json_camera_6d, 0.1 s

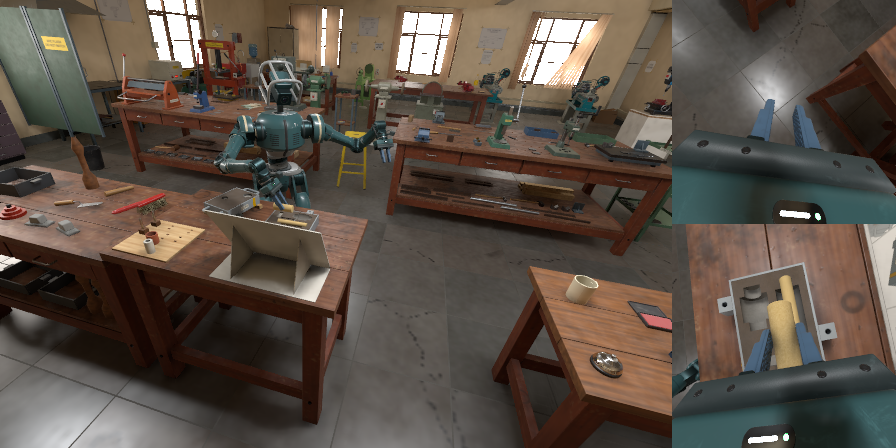R -242 -84 1394, 50 81 30, -22 45 -86, 33. L 299 -375 1794, 20 98 -1, -91 18 -38, 27. Base. Camera 788, 6 -85 -52
{"right": {"position": [-0.242, -0.084, 1.394], "rotation": [0.839, -0.364, -0.405, -0.220, 0.452, -0.864], "gripper": 0.033}, "left": {"position": [0.299, -0.375, 1.794], "rotation": [0.368, -0.079, -0.926, -0.908, 0.181, -0.377], "gripper": 0.027}, "base": [0.000, 0.000, 0.000]}

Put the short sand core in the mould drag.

{"right": {"position": [-0.192, -0.081, 1.414], "rotation": [0.836, -0.362, -0.411, -0.214, 0.475, -0.854], "gripper": 0.028}, "left": {"position": [0.299, -0.375, 1.795], "rotation": [0.370, -0.080, -0.925, -0.908, 0.179, -0.379], "gripper": 0.027}, "base": [0.000, 0.000, 0.000]}
